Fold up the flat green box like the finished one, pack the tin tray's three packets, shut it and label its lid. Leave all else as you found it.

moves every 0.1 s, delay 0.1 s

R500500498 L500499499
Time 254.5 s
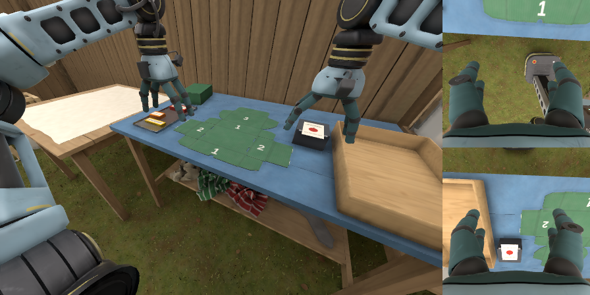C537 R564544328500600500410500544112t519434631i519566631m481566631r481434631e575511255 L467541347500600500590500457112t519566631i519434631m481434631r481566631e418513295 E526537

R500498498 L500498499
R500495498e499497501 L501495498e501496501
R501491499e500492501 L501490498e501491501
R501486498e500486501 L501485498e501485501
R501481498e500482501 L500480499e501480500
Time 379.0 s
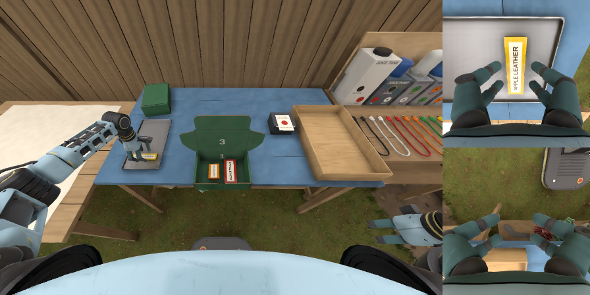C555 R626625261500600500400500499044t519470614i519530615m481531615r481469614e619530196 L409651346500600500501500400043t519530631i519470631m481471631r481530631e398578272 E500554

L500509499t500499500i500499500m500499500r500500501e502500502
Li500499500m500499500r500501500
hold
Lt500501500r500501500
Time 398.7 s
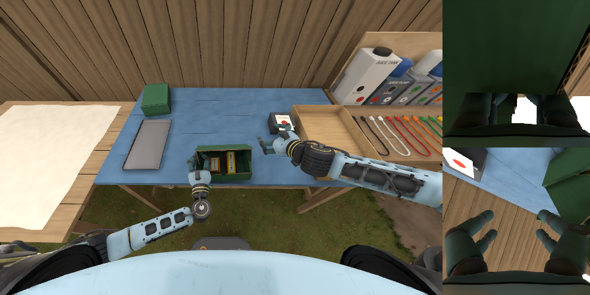C554 R553609343473554580419532451068t519458627i519542627m481543628r481458628e629561258 L482631332488501599401511488000t519507630i519495629m481494630r481506628e422612245 E500554

R487475507487486487500
R486475507487486487500e491484525
R482478504487486487500e488483529
R477483502488486487500
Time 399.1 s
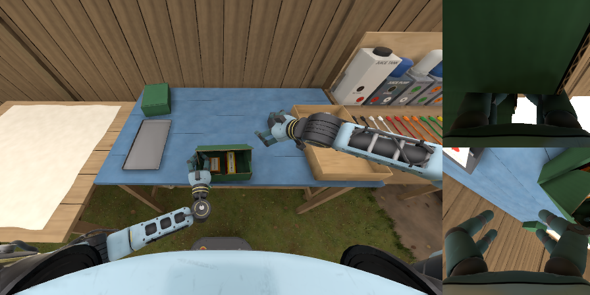C554 R549601346471570566434535434068t519458627i519542627m481543628r481458628e627556265 L482632332488501599401511488000t519507630i519495629m481494630r481506628e422612245 E500554

R468489497488486487500
R461494494487486487500
R456497491487486487500
R454498491488487487500
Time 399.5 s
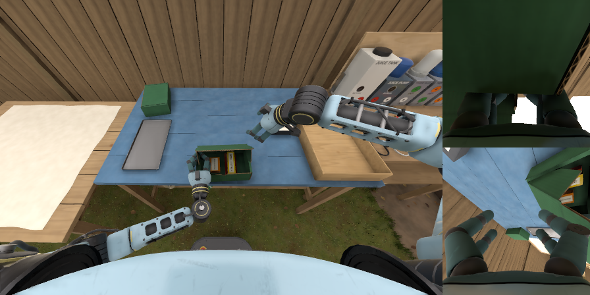C554 R537598345473583549452533419068t519458627i519542627m481543628r481458628e620552277 L482632332488501599401511488000t519507630i519495630m481494630r481506628e422612245 E500554

R454498491488487487500
R454498491488487487500 Lt500473483i500538467m500539467r500465469
R454498491488486487500
R454499491488486488500
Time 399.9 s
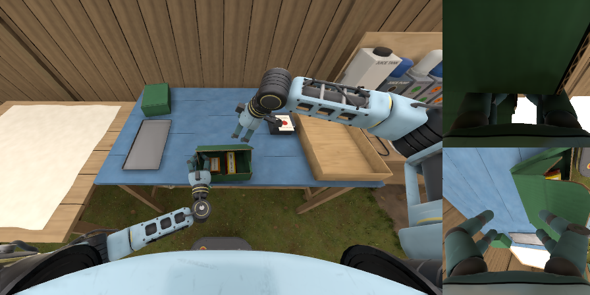C555 R522597341481593533471526408068t519458627i519542627m481543628r481458628e605549292 L482632332488501599401511488000t519507630i519495630m481494630r481506628e422612244 E500554

R454499491488486488500e441489526
R454499491488487488500
R454499491488487487500
R457500490489487488500
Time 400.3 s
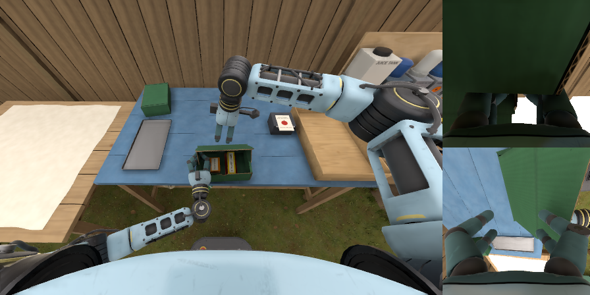C555 R506597338492598516491515402068t519458627i519542627m481543628r481458628e584546301 L482632332488501599401511488000t519507630i519495630m481494631r481506628e422612244 E500554

R470504487493491492500
R485510483
R497515481
R501516481500500500500
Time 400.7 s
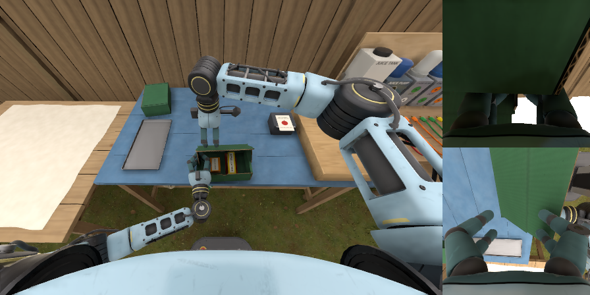C555 R497599333500600507502507400068t519458627i519542627m481543628r481458628e569545304 L482632332488501599401511488000t518507630i519495630m481493631r481506628e423612244 E500554

R501518483
R500520484
R500522487i500502500
R501524490
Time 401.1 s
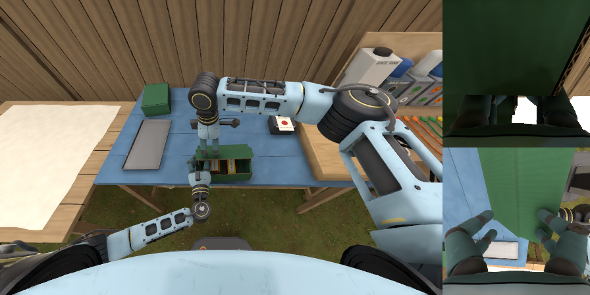C555 R496605327501600507501507400066t519458627i519540627m481540627r481458628e570548304 L482632331488501599401511488000t519507630i519495630m481494630r481506628e423612244 E500554

R501526494i500504500
R502526497501500500500i500504501m500503501
R501526501502500500500m500505501e498507500
R501524504503500500500i500500501e497507500
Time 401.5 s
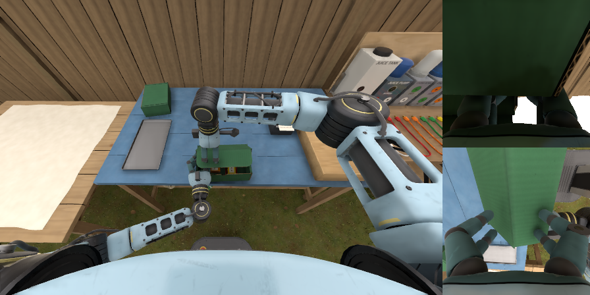C555 R496614326500600506501506400069t519458627i519543627m481539627r481458628e570552304 L482632332488500599401511488000t519507630i519495630m481494630r481506628e423612244 E500554

R501517505i500499500m500505500
R501508502m500503500
R501497496500500500500i500499499
R501490491499500500500
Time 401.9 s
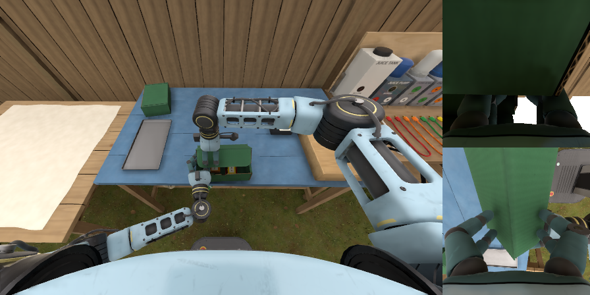C555 R496618327500600508501508400068t519458627i519543628m481544627r481458628e570554303 L482632332488501599401511488000t519507630i519495630m481494631r481506628e423612244 E500554

R501490491i500499500
Rm500499500
hold
Rm500498500
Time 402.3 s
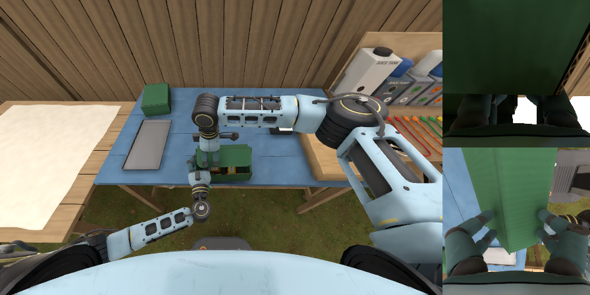C555 R497616325500600507501507400067t519458627i519541627m481544627r481458628e570553304 L482632332488501599401511488000t519507630i519495630m481494631r481506628e423612244 E500554

hold
Ri500501501 Lt500479489i500531476m500532477r500472479
Rm500498501 Lt500493497i500512494m500512494r500489495
Lt500501500i500499500m500499500r500501500
Ri500501500m500497501 Lt500503500i500497500m500497500r500503500
Lt500505500i500495500m500495500r500505500
Ri500501500m500497500 Lt500517500i500480500m500481499r500520501
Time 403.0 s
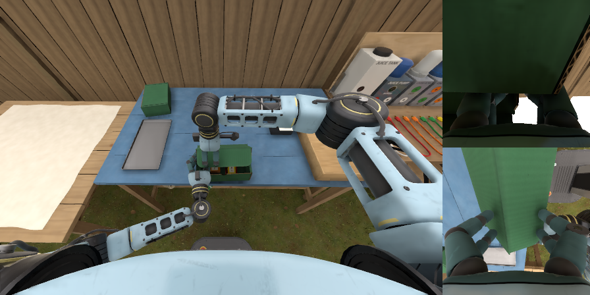C555 R497616325500600507501507400067t519458627i519542628m481543628r481458628e571553304 L482632332487501599401511487002t519511631i519493630m481491631r481509628e423612244 E500554

Ri500501500 Lt500532499i500469501m500469500r500536502
Lt500544496i500464501m500465500r500538502
Lt500526499r500525501
Lt500509500
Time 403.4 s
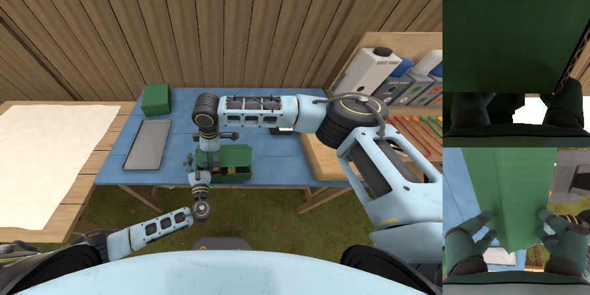C555 R497616325500600507501507400068t519458627i519542628m481543628r481458628e571553304 L482632332487501599401511487068t519547630i519463632m481461632r481541631e423612244 E500554

Rm500497499 Lt500497502
hold
Lt500498501i500498500
hold
Rm500497500 L500499498
L500499493
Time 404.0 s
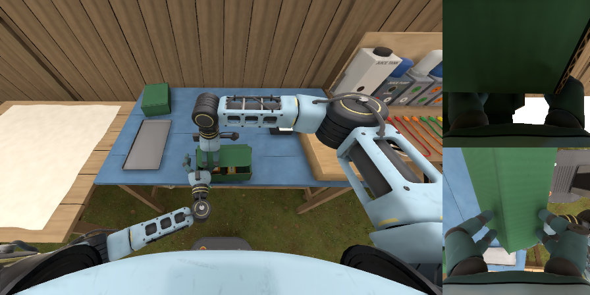C555 R497616325500600507501507400068t519458627i519542628m481542627r481458628e571553304 L482632332487501599401511487080t519548631i519452631m481452631r481548631e423612244 E500554

Ri500501499 L500498485
L501498469e493499488
L501499455e491498482
Ri500499500 L500499454
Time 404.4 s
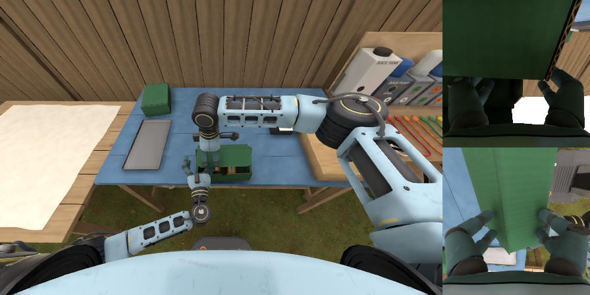C555 R497616325500600507501507400068t519458627i519543627m481542627r481458628e571553304 L482631327488501599401511487080t519548631i519452631m481452631r481548631e421612242 E500554

L498499463
L490500478
Rm500498501 L479500489
L463497497495501499500
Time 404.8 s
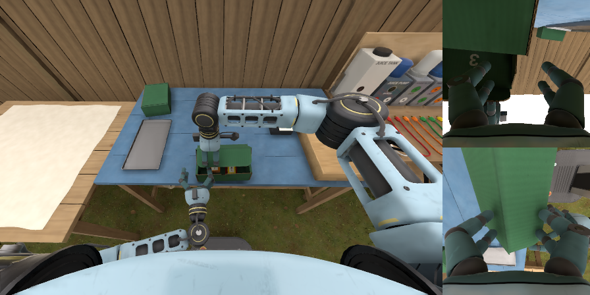C554 R497616325500600507501507400068t519458627i519542627m481542627r481458628e571553304 L481631314488501599401511488080t519548631i519452631m481452631r481548631e418611236 E500554

L452494502490503499500
L453492514486504498500
L462491527484505498500
L473490542483505497500e471470522
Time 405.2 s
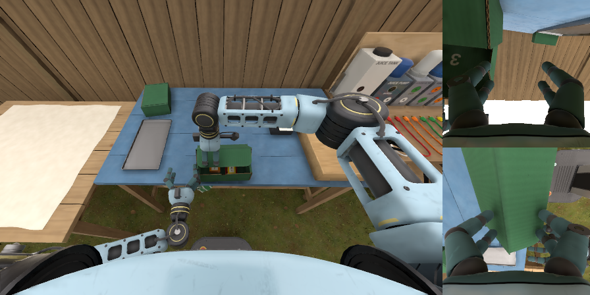C555 R497616325500600507501507400068t519458627i519542627m481542628r481458628e571553304 L467630314491511599401511490080t519548631i519452631m481452631r481548631e404601235 E500554

L482490551483505497500e480475528
L487490555483505497500
L490492552482505497500
Rm500498500 L494497545481506497500
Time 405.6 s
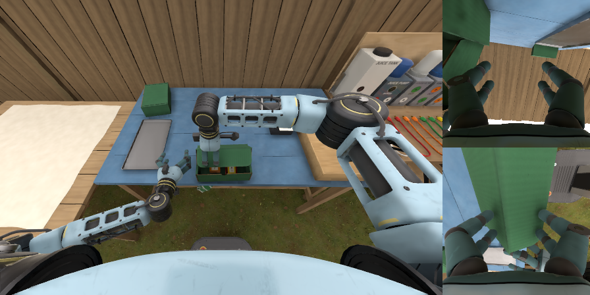C555 R497616325500600507501507400068t519458627i519542627m481542628r481458628e571553304 L458628331497531595401513493080t519548631i519452631m481452631r481548631e395592243 E500554

L498501538480506496500
L501504534480507496500
L503505532480507496500
L503506532479507496500
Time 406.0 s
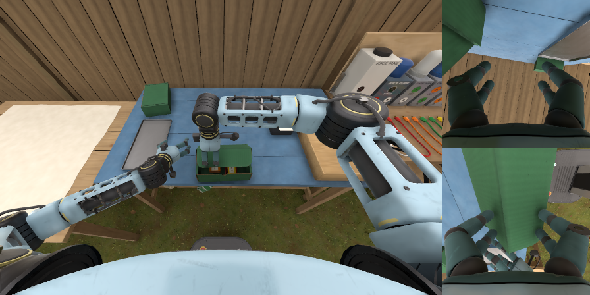C555 R497616325500600507501507400068t519458627i519542627m481542628r481458628e571553304 L457629346505552585401516497080t519548631i519452631m481452631r481548631e394588252 E500554

L503506531479506496500
L505507530479506496500
Rm500499499 L510509527479506496500
L521512521480507496500
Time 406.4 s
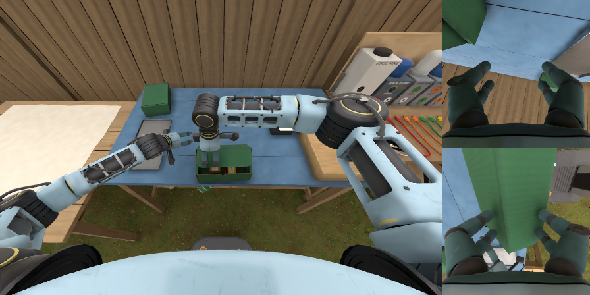C555 R497616325500600507501507400068t519458627i519542627m481542628r481458628e571553303 L457632357514571569402520500080t519548631i519452631m481452631r481548631e397585263 E500554

L531515515480507496500
L538518510480507497500
L542520508479506497500
Ri500500501 L543521507479506497500
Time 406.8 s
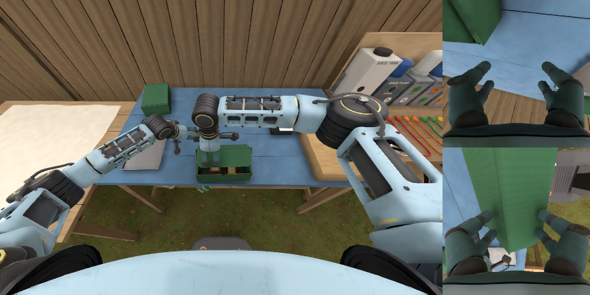C555 R497616324500600507501507400068t519458627i519542627m481542627r481458628e571553303 L466637363523585548403525502080t519548631i519452631m481452631r481548631e408585276 E500554

Rm500498501 L541520505481506497500
L529515498487504498500
L515510491494502499500
L505507487
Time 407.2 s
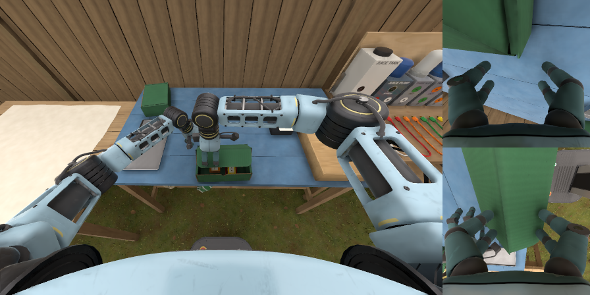C555 R497616324500600507501507400068t519458627i519542628m481542627r481458628e570552303 L480645365529592526404529503080t519548631i519452631m481452631r481548631e423586286 E500554

L501506486
L500504490
L500502495
hold
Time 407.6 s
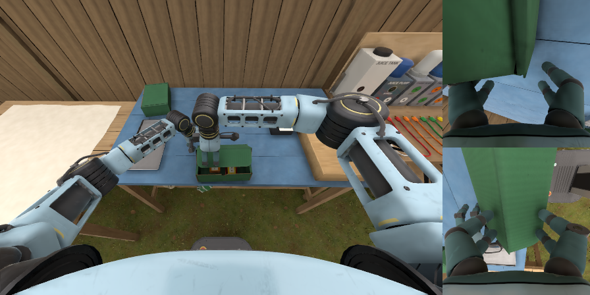C555 R497616324500600507501507400068t519458627i519542628m481542627r481458628e571553303 L481647361530592525405530503080t519548631i519452631m481452631r481548631e422588285 E500554

hold
Ri500500499
R501501499
R502506499500499500500 Li500501499
R504511498501498500500
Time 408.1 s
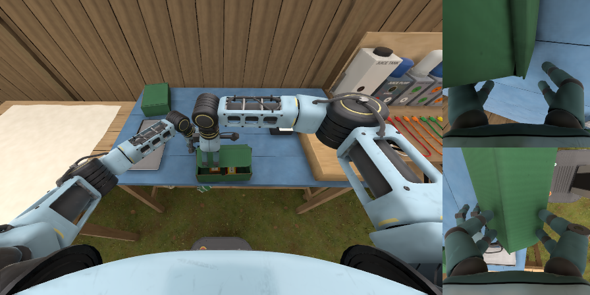C555 R497616324500600507501507400068t519458627i519542627m481542628r481458628e571553303 L481647361530592524405530502080t519548631i519451631m481452631r481548631e422588284 E500554

R504515498503497500500
R504517498505497500500
R503517499509498500500i500500501
R503517500512499500500
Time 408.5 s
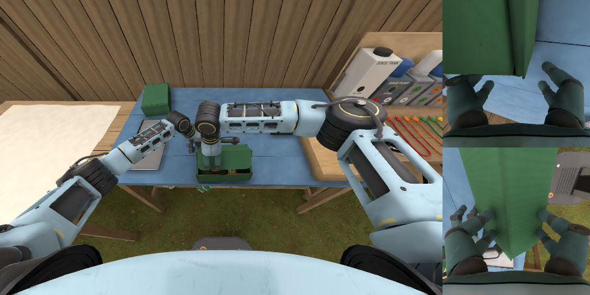C555 R498621324500600510505510401068t519458627i519542627m481542627r481458628e572554303 L481647361530592524405530502080t519548631i519452630m481452631r481548631e422588284 E500554

R502517502512500501500 Li500501501
R502517505509500501500
R501516507506500500500i500498500
R501516508
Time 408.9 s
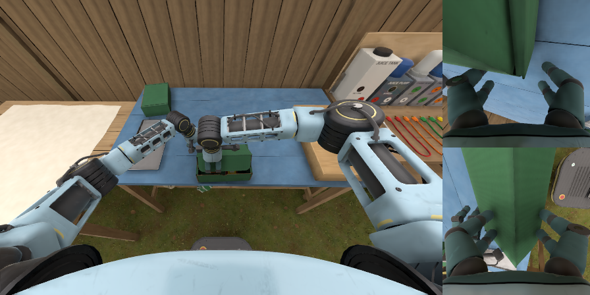C555 R498627325499598522505522403069t519458627i519543628m481543627r481458628e572556303 L481647361530592524405530502080t519548631i519452631m481452631r481548631e422588284 E500554

R501516506502500500500
R501516503502500500500
R501515498502500500500i500498500m500497500
R502514493
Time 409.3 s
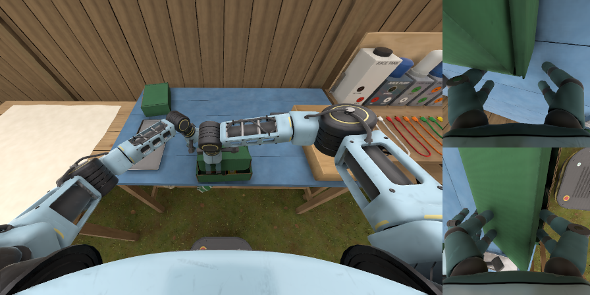C555 R498632327499597524505524403069t519458627i519543628m481543628r481457627e571559303 L481647361530592524405530502080t519548631i519452631m481452631r481548631e422588285 E500554

R502512489496500500500i500497500
R501510489490500500500r500502500
R501508490485500500500
R501508491482500500500t500503500m500496499r500504500
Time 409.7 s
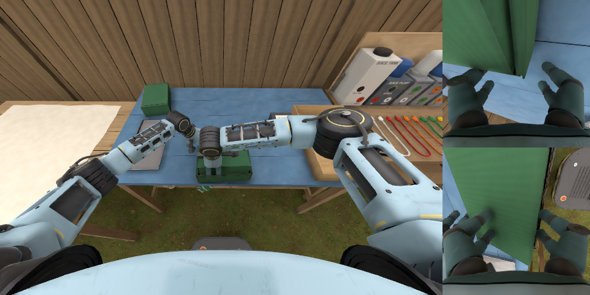C555 R498635324500598519505519402070t519455627i519542628m481542628r481455627e571561302 L481647361530592524405530502080t519548631i519452631m481452631r481548631e422588284 E500554

R501509492482500499500t500504501i500499500r500505501
R501510494484500499500i500501500
R500508496489500500500t500505500m500499500r500505500 Li500499500
Rm500502501r500505500
